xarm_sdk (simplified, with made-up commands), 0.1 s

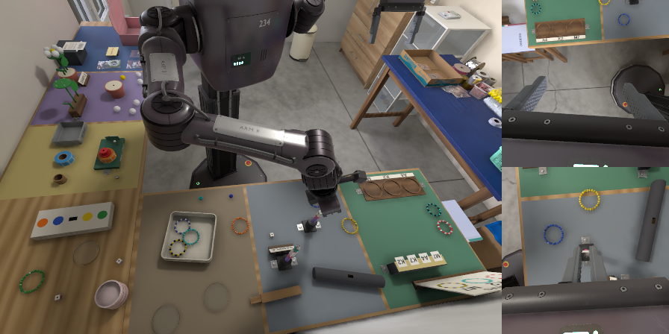R 582 34 188, 14 41 -90, 94 -33 0, 11. L 284 422 456, 41 -14 -90, -48 -88 -8, 110. Base. Camera 705 -348 794, -46 33 -82, 48 87 8
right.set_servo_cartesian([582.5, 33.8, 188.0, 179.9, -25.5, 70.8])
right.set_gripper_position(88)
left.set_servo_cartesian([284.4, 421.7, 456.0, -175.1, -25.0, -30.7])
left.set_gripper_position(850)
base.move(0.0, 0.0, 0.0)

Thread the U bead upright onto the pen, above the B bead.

right.set_servo_cartesian([581.7, 34.2, 166.9, 179.9, -25.5, 70.8])
right.set_gripper_position(3)
left.set_servo_cartesian([284.6, 421.5, 456.0, -175.0, -25.0, -30.7])
base.move(0.0, 0.1, 0.0)
